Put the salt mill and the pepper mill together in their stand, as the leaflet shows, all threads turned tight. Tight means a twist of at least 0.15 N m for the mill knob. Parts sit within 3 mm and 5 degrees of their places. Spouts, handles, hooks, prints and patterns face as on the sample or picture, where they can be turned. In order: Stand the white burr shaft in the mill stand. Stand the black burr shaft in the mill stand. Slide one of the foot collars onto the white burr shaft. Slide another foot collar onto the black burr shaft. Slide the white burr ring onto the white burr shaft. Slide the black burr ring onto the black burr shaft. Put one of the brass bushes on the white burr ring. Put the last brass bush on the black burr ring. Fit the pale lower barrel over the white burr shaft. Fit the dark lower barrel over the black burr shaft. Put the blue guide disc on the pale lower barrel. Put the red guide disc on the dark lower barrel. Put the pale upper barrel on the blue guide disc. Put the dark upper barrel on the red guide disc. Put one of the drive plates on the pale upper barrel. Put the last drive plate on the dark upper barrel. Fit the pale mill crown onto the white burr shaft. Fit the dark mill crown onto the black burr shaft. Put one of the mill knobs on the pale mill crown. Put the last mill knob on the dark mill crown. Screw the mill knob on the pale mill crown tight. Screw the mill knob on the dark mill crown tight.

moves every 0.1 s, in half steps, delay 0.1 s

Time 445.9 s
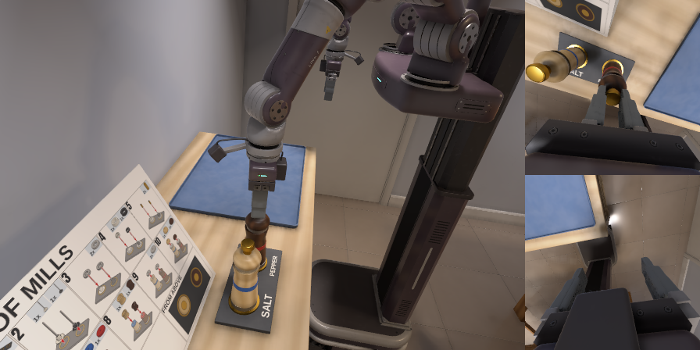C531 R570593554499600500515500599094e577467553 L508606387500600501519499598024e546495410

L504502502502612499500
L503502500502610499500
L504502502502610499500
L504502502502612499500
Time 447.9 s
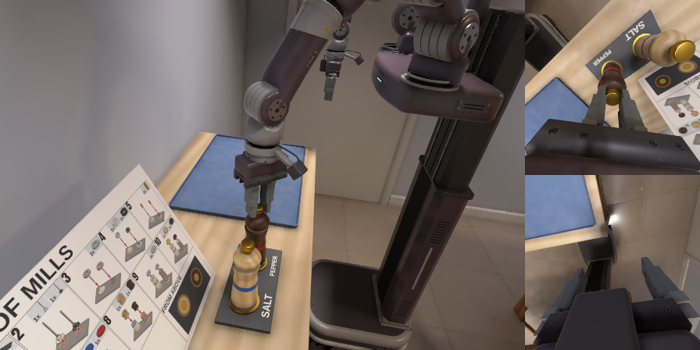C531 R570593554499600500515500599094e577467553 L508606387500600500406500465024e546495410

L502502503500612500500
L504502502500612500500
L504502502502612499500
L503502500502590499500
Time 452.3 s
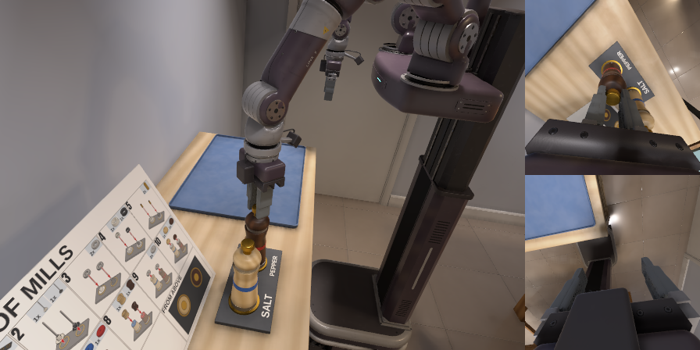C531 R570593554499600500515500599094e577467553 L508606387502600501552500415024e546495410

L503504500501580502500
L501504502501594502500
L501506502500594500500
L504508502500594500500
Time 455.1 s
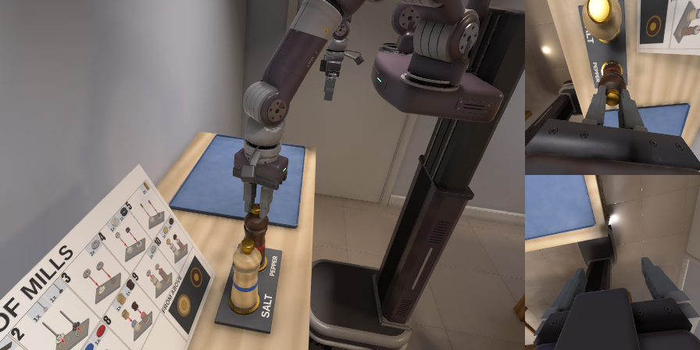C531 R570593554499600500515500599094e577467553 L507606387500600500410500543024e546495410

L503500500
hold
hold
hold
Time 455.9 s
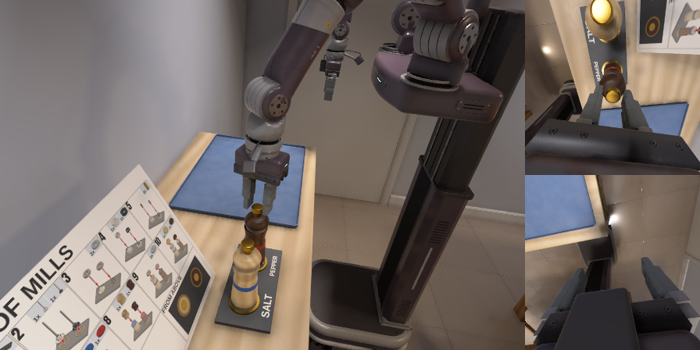C531 R570593554499600500515500599094e577467553 L509601388500600500410500543035e548490411

L557436535500500500540
L582458549502500499540
L591478555502500499522
L588490555
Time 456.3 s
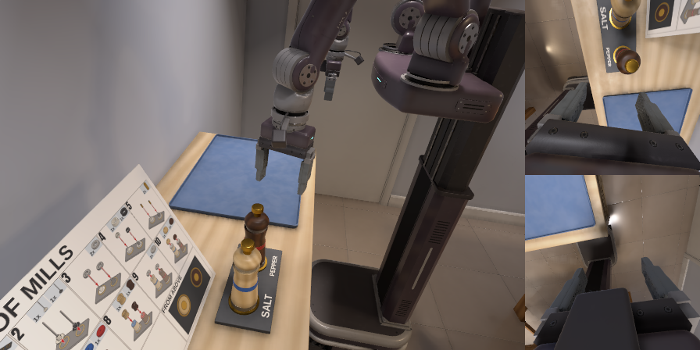C531 R570593554499600500515500599094e578467553 L522592395499600500410499543094e555478415

L571496545
L551498530
L529500516
L512500506
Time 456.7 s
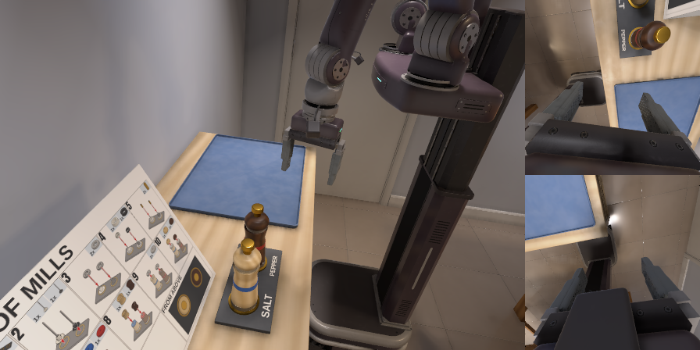C531 R570593554499600500515500599094e577467553 L535591404500600500410500543094e562471419

hold
hold
hold
hold
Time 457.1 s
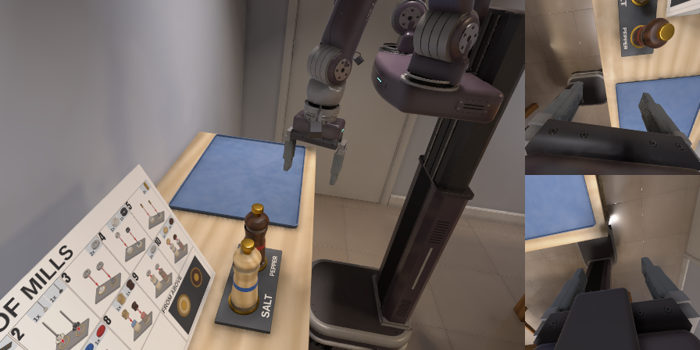C531 R570593554499600500515500599094e577467553 L535591404500600500410500543094e562471419

hold
hold
hold
hold
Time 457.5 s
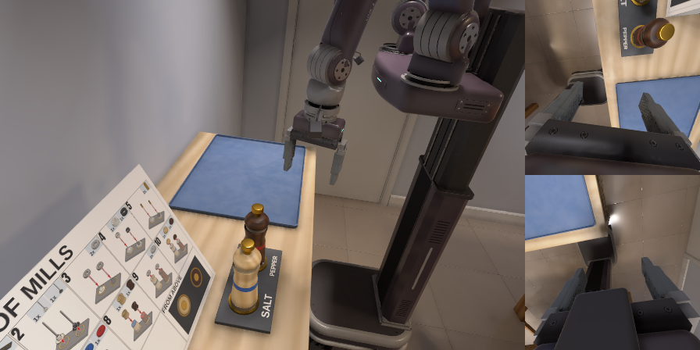C531 R570593554499600500515500599094e577467553 L535591404500600500410500543094e562471419

done
